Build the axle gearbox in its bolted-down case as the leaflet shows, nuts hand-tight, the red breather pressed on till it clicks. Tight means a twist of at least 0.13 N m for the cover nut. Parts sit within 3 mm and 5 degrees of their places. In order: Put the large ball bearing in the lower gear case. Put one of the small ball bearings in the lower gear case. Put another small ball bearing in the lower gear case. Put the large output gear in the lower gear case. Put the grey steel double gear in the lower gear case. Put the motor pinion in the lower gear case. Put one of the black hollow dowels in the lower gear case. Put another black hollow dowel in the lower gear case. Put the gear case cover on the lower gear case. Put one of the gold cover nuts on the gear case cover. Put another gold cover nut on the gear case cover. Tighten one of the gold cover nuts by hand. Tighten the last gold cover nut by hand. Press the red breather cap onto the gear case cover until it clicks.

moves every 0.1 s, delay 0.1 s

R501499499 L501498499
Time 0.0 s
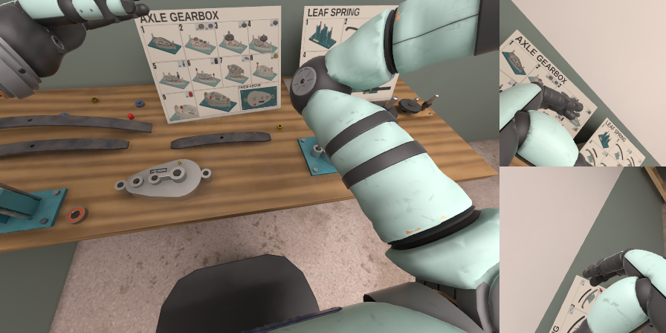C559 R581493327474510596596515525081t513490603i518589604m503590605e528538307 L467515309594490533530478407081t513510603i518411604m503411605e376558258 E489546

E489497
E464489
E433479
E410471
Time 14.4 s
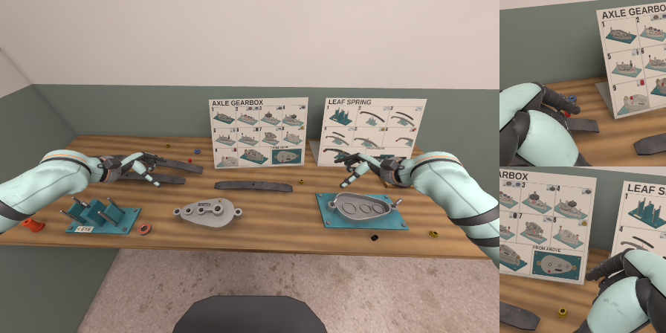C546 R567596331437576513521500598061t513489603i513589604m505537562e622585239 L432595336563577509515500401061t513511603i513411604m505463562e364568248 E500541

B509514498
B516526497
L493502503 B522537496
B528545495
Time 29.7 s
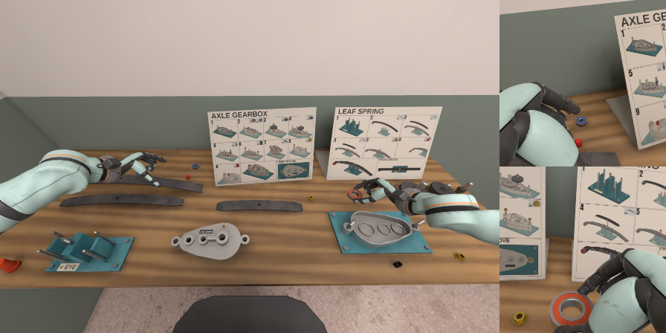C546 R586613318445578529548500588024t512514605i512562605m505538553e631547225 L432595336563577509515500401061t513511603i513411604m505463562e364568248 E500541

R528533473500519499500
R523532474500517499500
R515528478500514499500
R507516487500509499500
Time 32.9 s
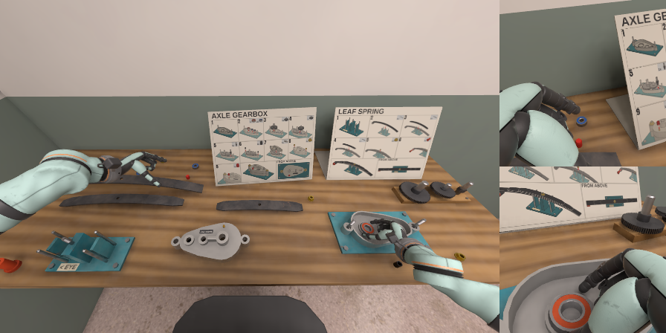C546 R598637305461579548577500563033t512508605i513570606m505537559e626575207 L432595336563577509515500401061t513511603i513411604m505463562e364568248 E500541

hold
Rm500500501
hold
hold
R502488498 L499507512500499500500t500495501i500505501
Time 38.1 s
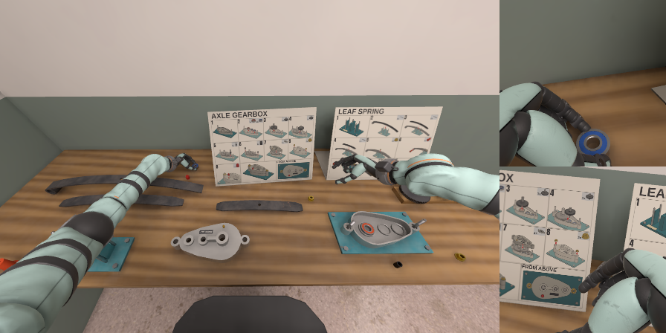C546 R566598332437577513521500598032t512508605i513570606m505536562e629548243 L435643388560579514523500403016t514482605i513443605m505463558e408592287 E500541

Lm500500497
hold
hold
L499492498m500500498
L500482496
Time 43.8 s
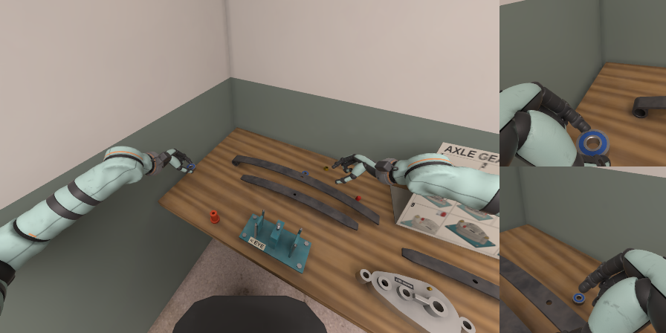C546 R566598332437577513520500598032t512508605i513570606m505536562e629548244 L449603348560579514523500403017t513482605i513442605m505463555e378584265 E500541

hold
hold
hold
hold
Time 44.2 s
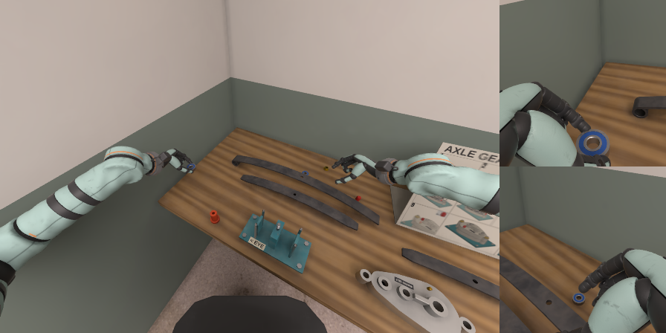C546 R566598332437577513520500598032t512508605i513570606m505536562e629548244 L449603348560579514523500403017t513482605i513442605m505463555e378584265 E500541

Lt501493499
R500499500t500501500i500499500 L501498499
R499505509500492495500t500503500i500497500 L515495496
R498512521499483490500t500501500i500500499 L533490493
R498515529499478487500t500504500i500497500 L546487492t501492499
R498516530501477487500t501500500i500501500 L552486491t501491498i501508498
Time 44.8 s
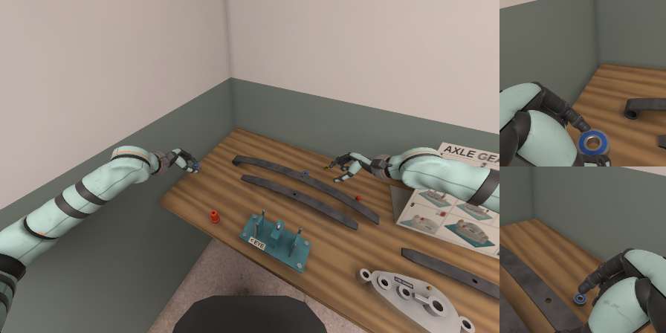C546 R566602339444583502504500600030t512510605i513568605m505536562e626554254 L459600346560579514523500403017t514482605i513442605m505463555e384586272 E500541

R497516529502477487500 L548486490t501490498i501510498m500499499
R496516527503477487500t500499500i500501500 L541487490t501488497i502511497
R496516526505477487500 L525491493t501487497i502513497
R496516527506477487500 Lt501486497i502514496m500500499
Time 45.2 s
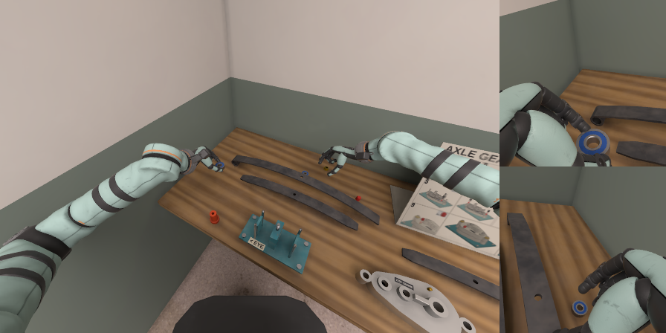C546 R566610351462592487468501595030t513510605i513568605m505536562e616564269 L478596342560579514523500403017t514481604i513442605m505462554e395588281 E500541

R495516527507477487500 Lt500488498i501512497
R495517527508477488500 Lt500492499i501508498
R496518525509477489500 L499498499t500494499i501506499
R495520523510477490500 Lm500500501
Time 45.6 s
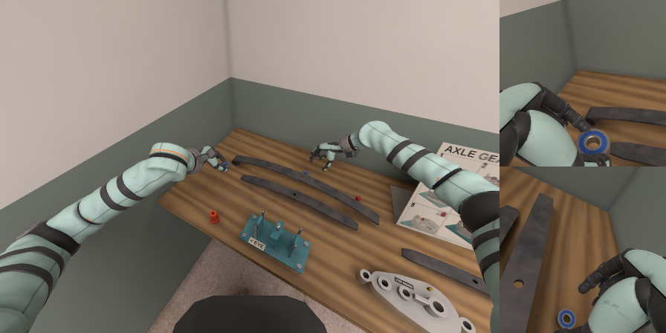C546 R565619364484598486436501577030t513510605i513568605m505536562e602570283 L479595342560579514523500403017t514482605i513442605m505462553e395588281 E500541

R493523516511478491500 Li500506499
R491524508512480492500
R493516502509487494500
R497505499
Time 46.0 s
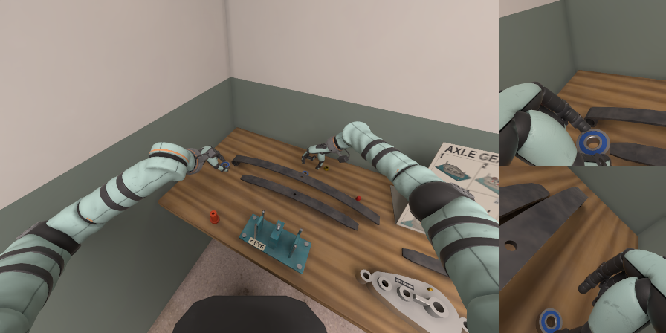C547 R562629370499600498415500553030t513510605i513568605m505536562e591575289 L479595342560579514523500403017t514482605i512442606m505462554e395588281 E500541

hold
R501498499500500500500
hold
hold
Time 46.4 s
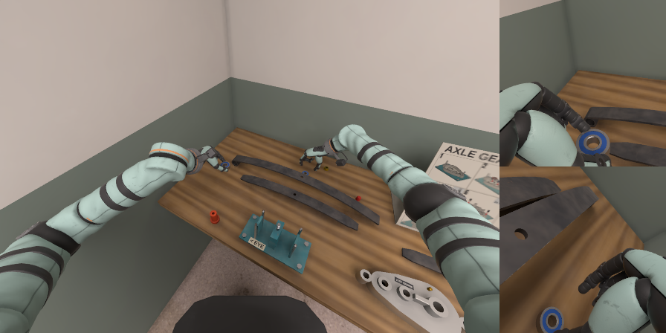C546 R562630371500600500414500551030t513510605i513568605m505536562e591575289 L479595342560579514523500403017t514482605i512442606m505462554e395588281 E500541

hold
hold
R500498497 L500498498
R500497497
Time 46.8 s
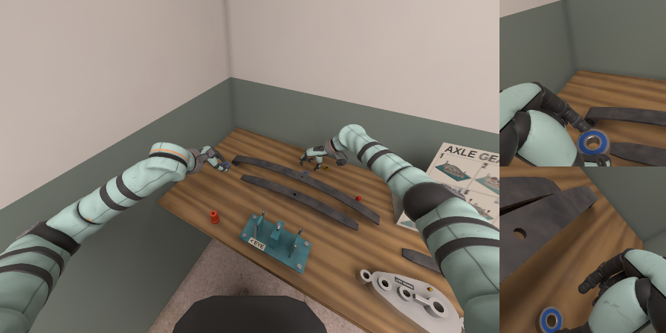C546 R562630370500600500414500552030t513510605i513568605m505536562e591575289 L479595342560579514523500403017t514482605i512442606m505462554e395588281 E500541

hold
hold
R499508503t500502500i500498500 Lt499494499m500501501
R499517506t500504500i500496500
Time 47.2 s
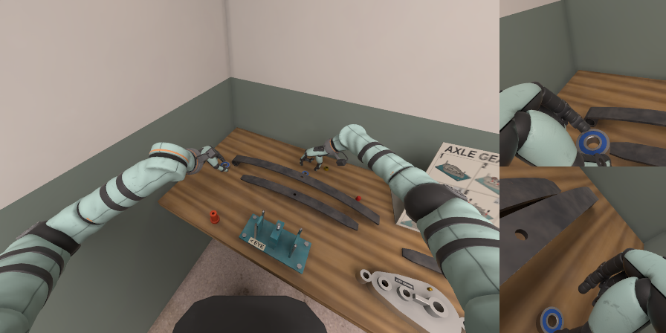C546 R562631371500600500414500552029t513510605i513568605m505536562e589575290 L479595342560579514523500403017t514482605i512442606m505462554e395588281 E500541

R499520504t500501500i500499500 L499499499
R499519502
R499516500i500501500
R500512498
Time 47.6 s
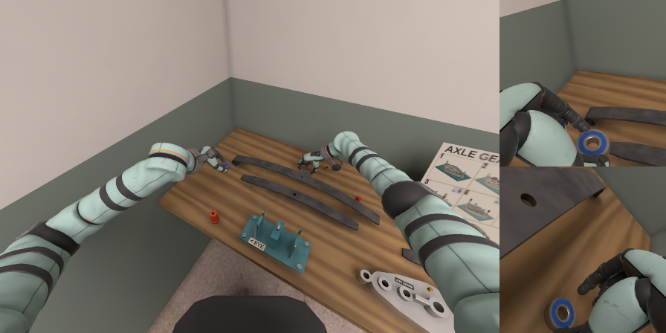C546 R562641373499600500414500552027t513512605i513567605m505536562e580577293 L479595341560579514523500403017t513482605i512442606m505463555e395588281 E500541

L500498498
R500500498
hold
R499498497
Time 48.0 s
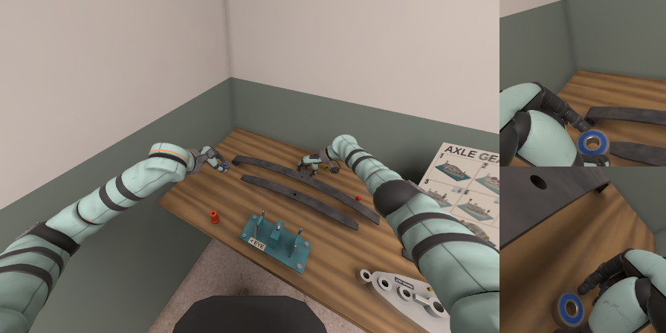C546 R563642373500600500414500552028t513511605i513567605m505536562e578577294 L479595341560579514523500403017t513482605i512442606m505463555e395588281 E500541

hold
hold
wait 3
R500498497
hold
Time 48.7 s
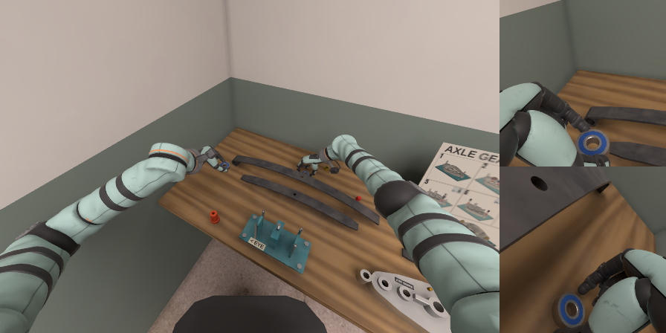C546 R562642373500600500414500552028t513511605i513567605m505536562e579578293 L479595341560579514523500403017t513482605i512442606m505463555e395588281 E500541

hold
hold
Rt500505500i500495500
hold
Rt500505500i500495500
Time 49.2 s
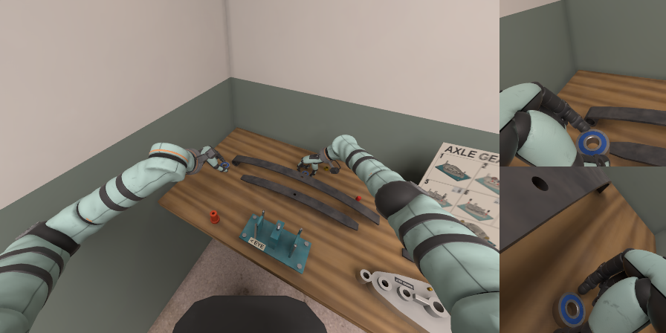C546 R562642373500600500414500552025t513513605i513566606m505536562e579578293 L479595341560579514523500403017t513482605i512442606m505463555e395588281 E500541

Rt500505500i500494500
Rt500505500i500494500
Rt500505500i500494500
Rt500502500i500493500
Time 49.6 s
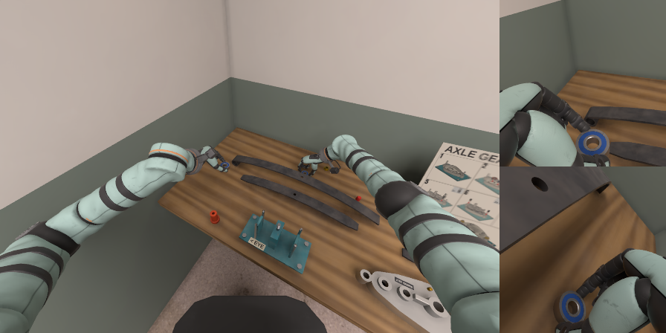C546 R562642373500600500414500552018t513518605i512561606m505536562e579578293 L479595341560579514523500403017t513482605i512442606m505463555e395588281 E500541

Rt500504499i501494499
Rt501510497i502489497m500500498
Rt501515496i502485495m500500497
Rt501512497i502488497
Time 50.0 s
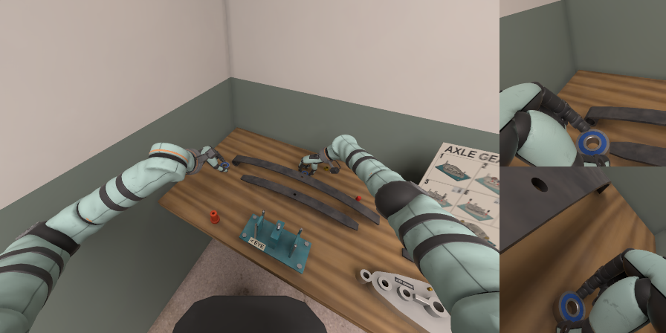C546 R562642373500600500414500552016t513519604i513558606m505536561e579578293 L479595341560579514523500403017t513482605i512442606m505463555e395588281 E500541

Rt500507499i501493499m500500497
Rt500506499i501495499
Rm500500497
hold
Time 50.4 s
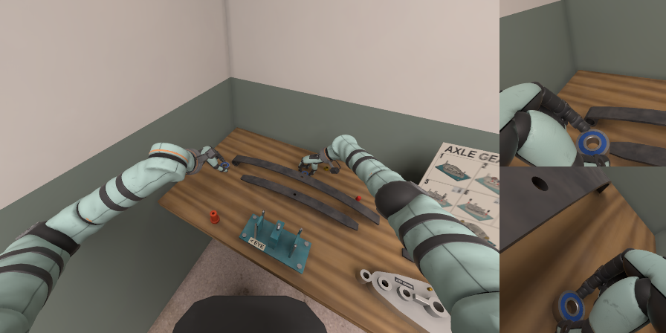C546 R562642373500600500414500552016t513519605i513559605m505536557e579578293 L479595341560579514523500403017t513482605i512442606m505463555e395588281 E500541

R500495497m500500498
R500488498
R503479498501499500500
R507473496500497500500
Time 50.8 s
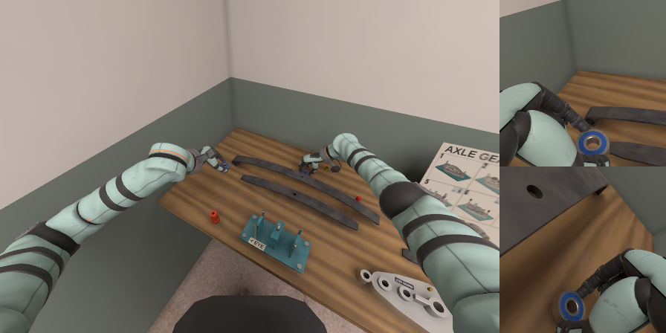C547 R563638373500600500414500551016t513519604i513559605m505536555e583577292 L479595341560579514523500403017t513482605i512442606m505463555e395588281 E500541

R508467489500495500500i501493499m500501499
R508461479500494500500t501508498i501492498e538488485
R508460468500494500500t501510498i501490498m500501498
R505462461499494501500t501511497i500489497
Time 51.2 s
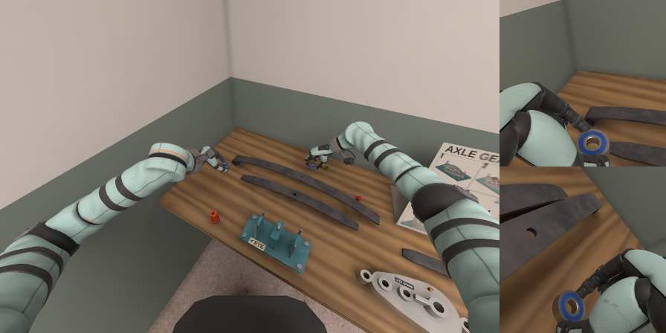C547 R566623364501600501410501544016t513519604i513558605m505537554e600572284 L479595341560579514523500403017t513482605i512442606m505463555e395588281 E500541

R502465458499493501500t501512497i501488497
R501467457499493501500t501514497i501487497m500500499
R500467456499494501500t501513497i502487497
R500468456499494501500
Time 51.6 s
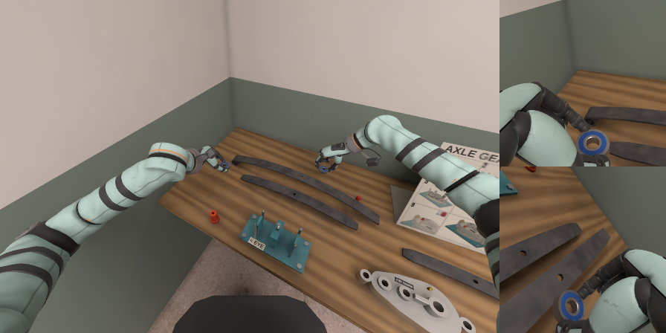C546 R567608346501600501407501536015t513520604i512558605m505538553e614565272 L478595341560579514523500403017t513482605i512442606m505463555e395588281 E500541

R500471460499494501500
R500475465499495501500
R499481475498496501500
R499491489
